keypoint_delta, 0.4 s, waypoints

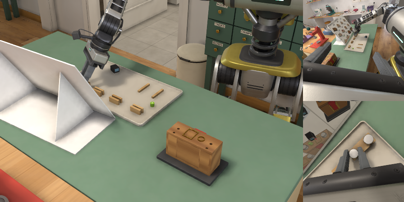R -230 691 1132, -46 87 -18, -35 0 94, 23. L 420 371 970, -94 26 23, 32 38 87, 110. Base. Camera 734, 0 57 82, 100 0 0

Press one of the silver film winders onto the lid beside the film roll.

R499490500494500521510500479 B500500500
